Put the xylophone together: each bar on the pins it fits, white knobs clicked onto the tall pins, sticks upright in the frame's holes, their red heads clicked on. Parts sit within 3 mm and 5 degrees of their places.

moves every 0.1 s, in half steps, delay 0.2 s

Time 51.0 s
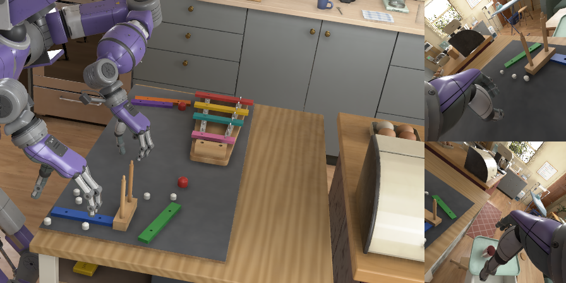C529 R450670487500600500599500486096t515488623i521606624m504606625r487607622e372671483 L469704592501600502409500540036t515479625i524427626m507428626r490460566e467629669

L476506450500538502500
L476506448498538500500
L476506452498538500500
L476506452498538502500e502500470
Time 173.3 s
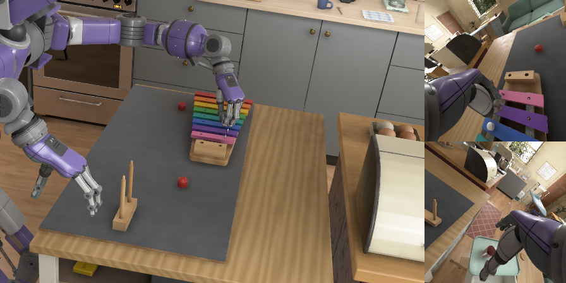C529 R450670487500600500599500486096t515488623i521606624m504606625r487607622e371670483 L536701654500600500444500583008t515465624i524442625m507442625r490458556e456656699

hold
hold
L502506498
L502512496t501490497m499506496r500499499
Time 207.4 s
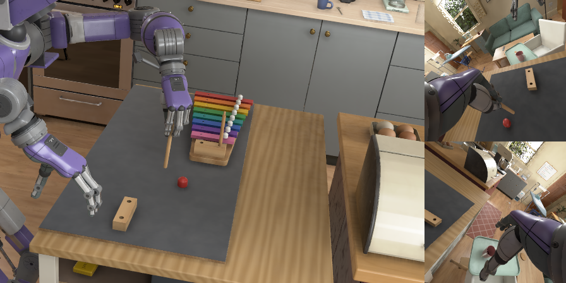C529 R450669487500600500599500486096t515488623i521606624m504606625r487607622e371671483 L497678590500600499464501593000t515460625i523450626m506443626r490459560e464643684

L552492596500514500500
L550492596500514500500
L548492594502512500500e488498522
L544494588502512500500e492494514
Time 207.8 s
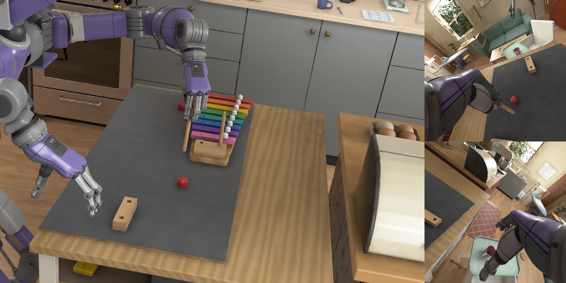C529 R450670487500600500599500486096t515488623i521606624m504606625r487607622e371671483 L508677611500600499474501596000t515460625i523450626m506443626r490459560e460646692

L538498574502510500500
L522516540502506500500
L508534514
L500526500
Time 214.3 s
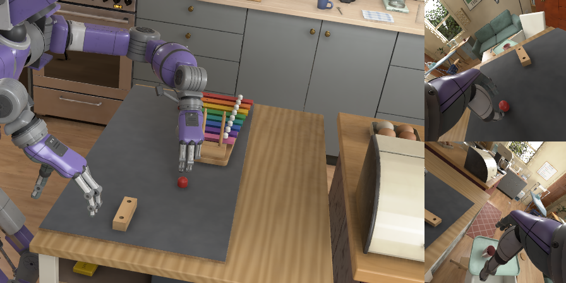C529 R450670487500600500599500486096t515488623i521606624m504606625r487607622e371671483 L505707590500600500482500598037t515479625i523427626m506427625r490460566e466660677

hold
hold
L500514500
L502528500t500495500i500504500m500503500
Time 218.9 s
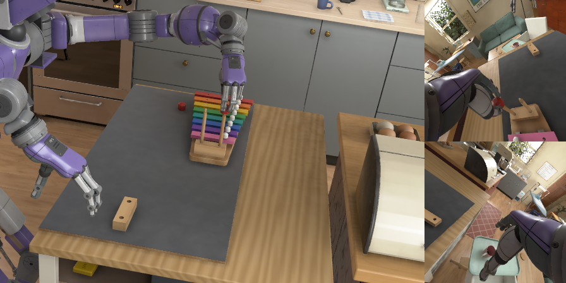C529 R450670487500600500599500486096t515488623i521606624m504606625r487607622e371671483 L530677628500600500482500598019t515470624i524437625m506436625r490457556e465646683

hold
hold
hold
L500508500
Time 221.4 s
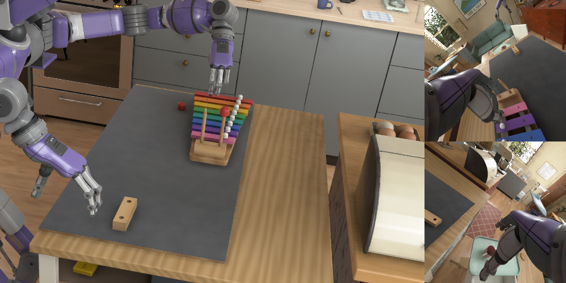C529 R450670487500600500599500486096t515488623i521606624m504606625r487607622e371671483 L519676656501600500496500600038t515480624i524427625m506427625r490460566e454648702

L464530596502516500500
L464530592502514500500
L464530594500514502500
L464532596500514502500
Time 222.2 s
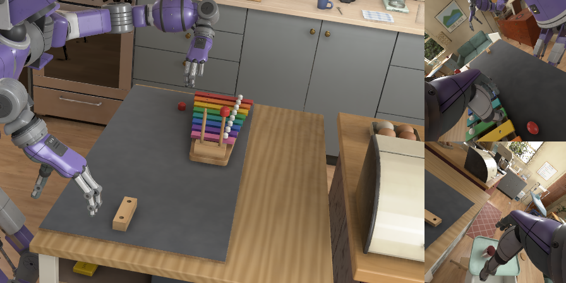C529 R450670487500600500599500486096t515488623i521606624m504606625r487607622e371671483 L503690697501600500518500598038t515480624i524427625m506427625r490460566e440652715

L490574530
L496558510
L500532502
L500510500
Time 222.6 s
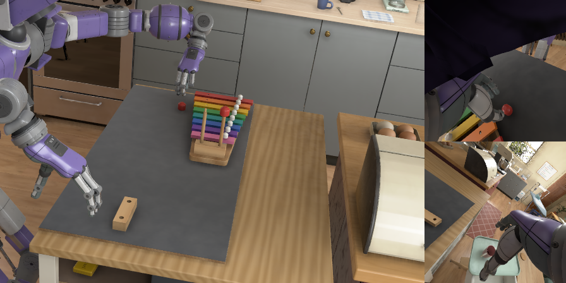C529 R450669487500600500599500486096t515488623i521606624m504606625r487607622e371671483 L499706707500600499523501597038t515480624i524427625m506427625r490460566e439656716

L500500500502500498500
hold
hold
L502516498
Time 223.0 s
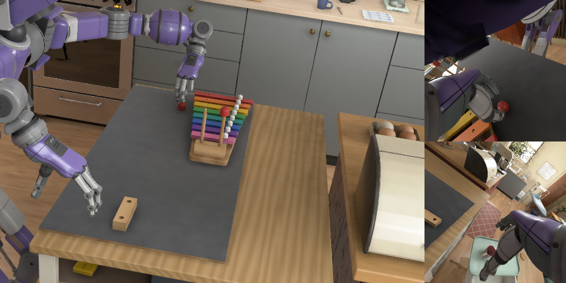C529 R450670487500600500599500486096t515488623i521606624m504606625r487607622e371671483 L499709707500600500523499597038t515480624i524427625m506427625r490460566e438657716

L502532496498502502500t500497500i500503500m500502500
L502536498t500495500i500505500m500504500
L500528500t500495500i500505500m500504500
L500516500t500496500i499505500m500504500
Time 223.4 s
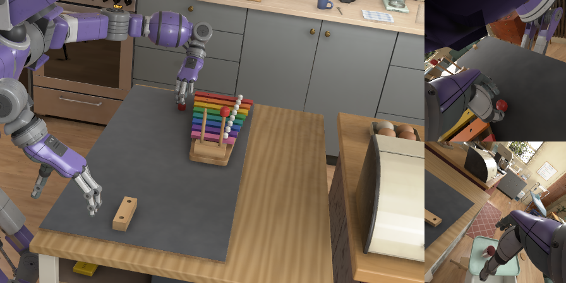C529 R450670487500600500599500486096t515488623i521606624m504606625r487607622e371671483 L500713707499600500524501597035t515478624i524429625m506429625r490460566e440659715

Lt500496500i500505500m500504500
Lt500496500i500505500m500504500
L500500500t500496500i500505500m500504500
Lt500501500i499500500m500504500
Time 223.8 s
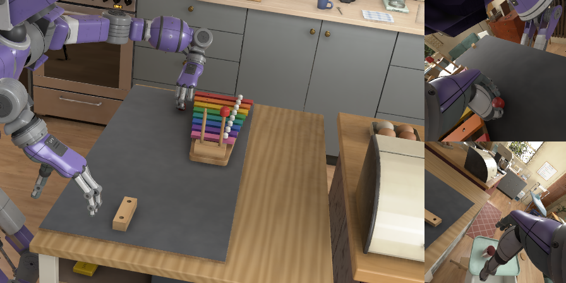C529 R450670487500600500599500486096t515488623i521606624m504606625r487607622e371671483 L500716707499600500524501597024t515473624i524435625m506434625r490460566e440660714

Lt501496499i499502499m500501500
L500498498t501491498i499504499m500502499r500500498
L502480486500498500500t501490498r500500497
L506462470500494500500i500504499r500500497
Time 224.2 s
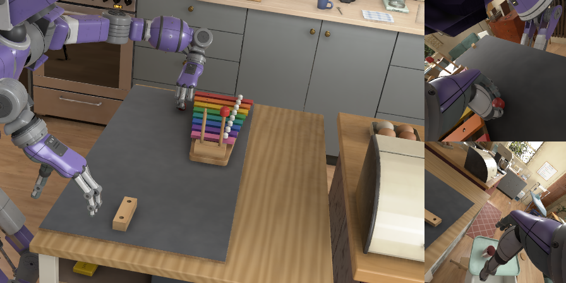C529 R450670487500600500599500486096t515488623i521606624m504606625r487607622e371671483 L500716707499600500524500597022t515473625i523436625m506436625r490460566e440660714

L512452446500490500500t500491498i500506499m500504499r500500497
L518446424500488500500i499506498m500504498r500500497
L520444414500488500500r500500497
L520448412500486500500t501490497m500504498r500500497e506480496
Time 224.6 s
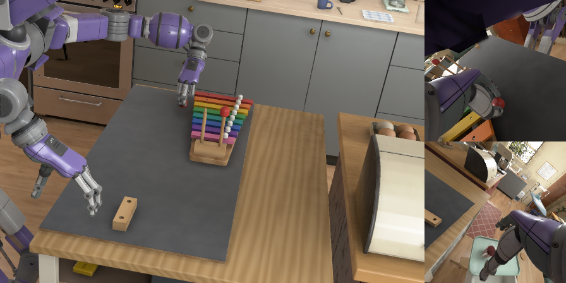C529 R450670487500600500599500486096t515488623i521606624m504606625r487607622e371671483 L502706695499600500518500598021t514472624i524437626m506435625r490460561e438657716

L518450414498486500500t502489497r500499497
L518448412498486500500m500505498
L520450412500486500500t502488497i499507498
L520450412500486500500r500499499
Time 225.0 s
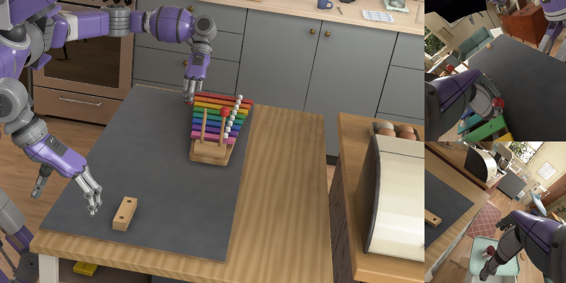C529 R450669487500600500599500486096t515488623i521606624m504606625r487607622e371671483 L506696679499600500509500600020t515471624i524437625m506436625r490459558e441654714

L520448412498486498500t501488497
L520448412500486498500r500499499
L518448414500486500500e532478468
L520448412500486500500e534474462
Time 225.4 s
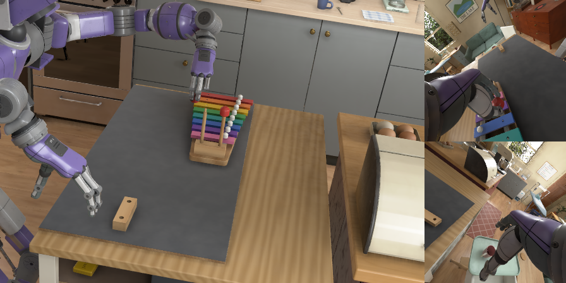C529 R450670487500600500599500486096t515488623i521606624m504606625r487607622e371671483 L511683657500600500497500600020t515471624i524437625m506436625r490458556e448651708

L520450410500486500500e534474458
L520458414498486500500
L516478424498488500500
L514498440500490498500
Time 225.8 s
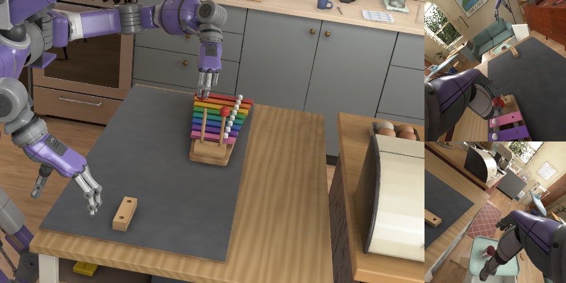C529 R450670487500600500599500486096t515488623i521606624m504606625r487607622e371671483 L514674640499600501487499599020t515471624i524437625m506436625r490458556e456645699

L508512466
L502516490
hold
L500504502
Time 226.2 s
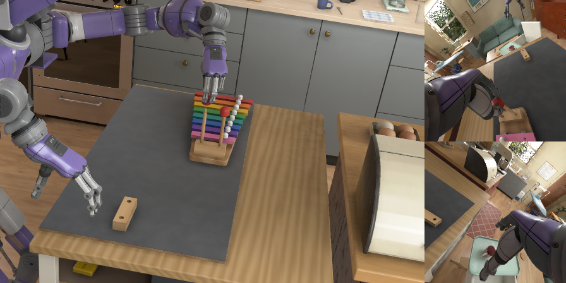C529 R450670487500600500599500486096t515488623i521606624m504606625r487607622e371671483 L517674629500600501482499598020t515471624i524437625m506436625r490458556e459646695

hold
hold
L500502500
L498504500498500500500
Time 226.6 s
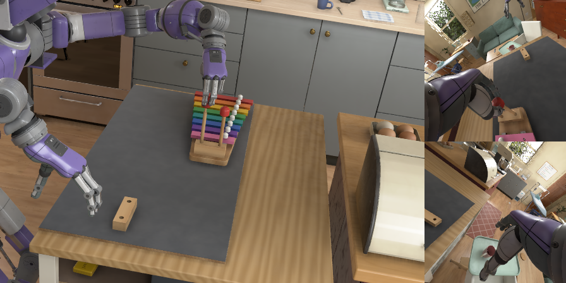C529 R450670487500600500599500486096t515488623i521606624m504606625r487607622e371671483 L517674629500600500482500598020t515471624i524437625m506436625r490458556e459646695

L498508498
L500512500
hold
L500502500
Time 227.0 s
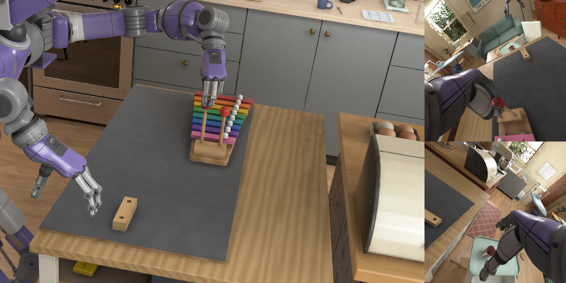C529 R450670487500600500599500486096t515488623i521606624m504606625r487607622e371671483 L517676629500600500482500598020t515471624i524437625m506436625r490458556e458647695

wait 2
L500504500t502482494i499510497m499508497
L500508500t503475492i498513496m499511496
L500512500
L500516500t503475492m500511496
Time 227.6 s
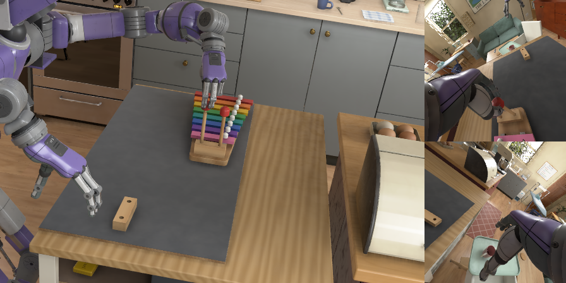C529 R450670487500600500599500486096t515488623i521606624m504606625r487607622e371671483 L517677629500600500482501598019t515471624i524437625m506436625r490458556e458648696

L500520502t503476491i497514495r500499500
L500522502
L502520502
hold
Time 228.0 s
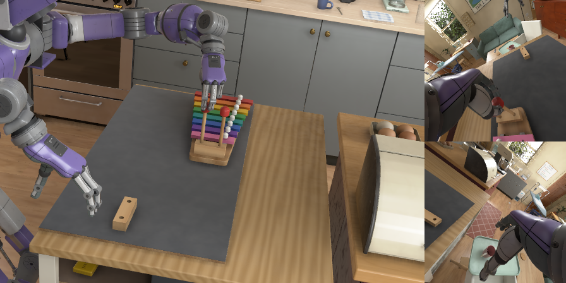C529 R450670487500600500599500486096t515488623i521606624m504606625r487607622e371671483 L516679629500600499482501598018t515470624i524437625m506436625r490457556e458649696

hold
hold
L500508502
L500504502t502482494i499510497m500509497
L502502500t501494498i500503499m500503499
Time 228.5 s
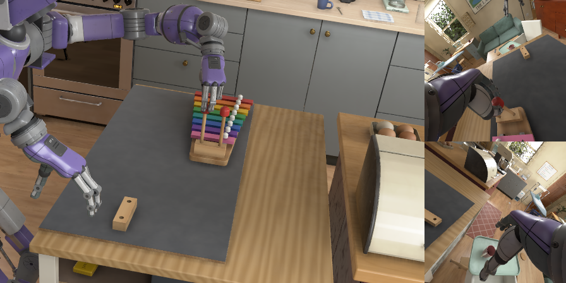C529 R450670487500600500599500486096t515488623i521606624m504606625r487607622e371671483 L516679629500600499482501598019t515470624i524437625m506436625r490457556e458649696

Lt500501500i500499500m500499500
Li499498500
Lt500501500i499498500m500498500
Lt500501500i500498500m500498500
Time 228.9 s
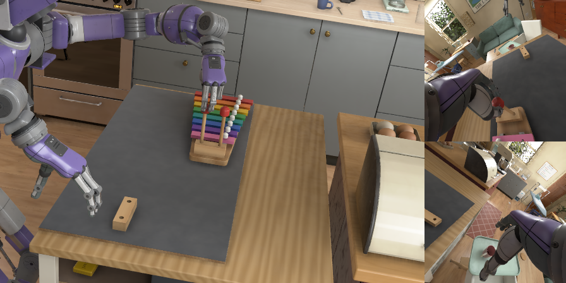C529 R450670487500600500599500486096t515488623i521606624m504606625r487607622e371671483 L517679629500600500482500598022t514472624i524435625m506435625r490457556e458649696

Lt500505500i500494500m500494500r500501501
Lt500507500i500492500m500493500r500502505
Li500494500r500503507
Lr500502506
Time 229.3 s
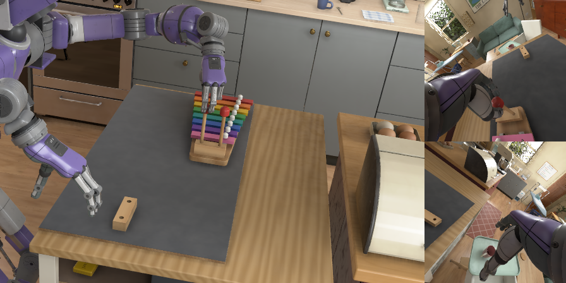C529 R450670487500600500599500486096t515488623i521606624m504606625r487607622e371671483 L517679629500600500482500598033t514477624i524429625m506429625r490458558e458649696

L500496500t501501500r500501505
L500478500
L500456500e504472494
L498442500
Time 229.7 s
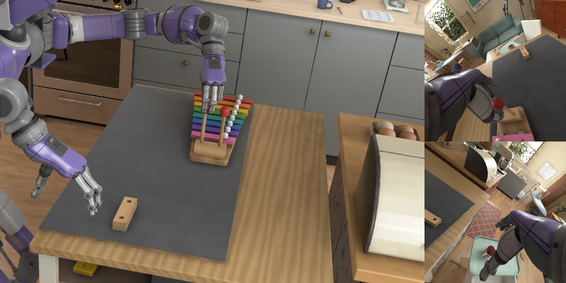C529 R450670487500600500599500486096t515488623i521606624m504606625r487607622e371671483 L517677629500600500482500598038t515480624i524427625m506427625r490460565e458648695

L496438504t500503500i500497500m500497500
L486442514t500509500i500491500m500491500
L472446526t500510500i500490500m500490500
L452458544
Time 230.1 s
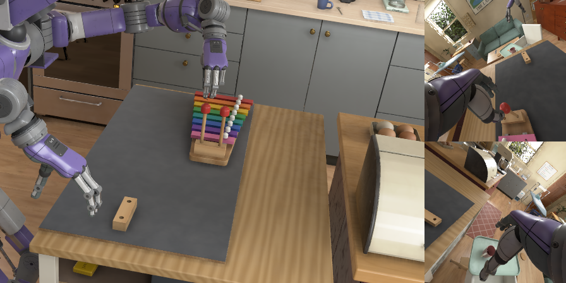C529 R450670487500600500599500486096t515488623i521606624m504606625r487607622e371671483 L515664630500600500482500598045t515483624i524423625m506423625r490460566e458642695

L438470558
L442480554
L456488540
L480494520
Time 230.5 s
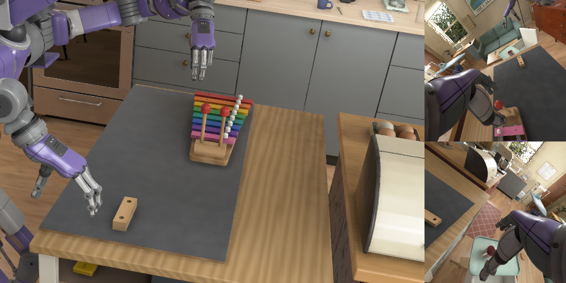C529 R450669487500600500599500486096t515488623i521606624m504606625r487607622e371671483 L504657641501600499482501598059t515490624i524416625m506416625r490460566e450641706

L494498506e496492504
L500500500
hold
hold
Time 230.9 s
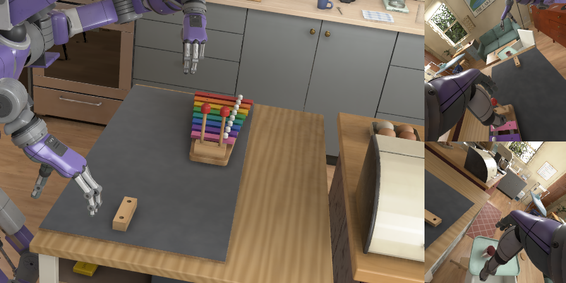C529 R450669487500600500599500486096t515488623i521606624m504606625r487607622e371671483 L501656644500600500482500598059t515490624i524416625m506416625r490460566e447640708

hold
hold
hold
hold
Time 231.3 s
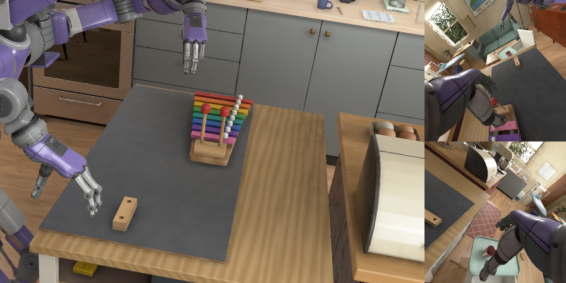C529 R450670487500600500599500486096t515488623i521606624m504606625r487607622e371671483 L501656644500600500482500598059t515490624i524416625m506416625r490460566e447640708

hold
hold
hold
hold
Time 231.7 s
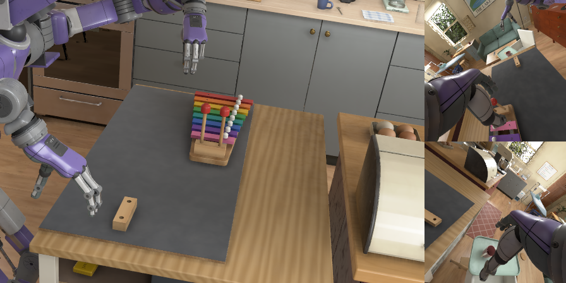C529 R450670487500600500599500486096t515488623i521606624m504606625r487607622e371671483 L501656644500600500482500598059t515490624i524416625m506416625r490460566e447640708

done
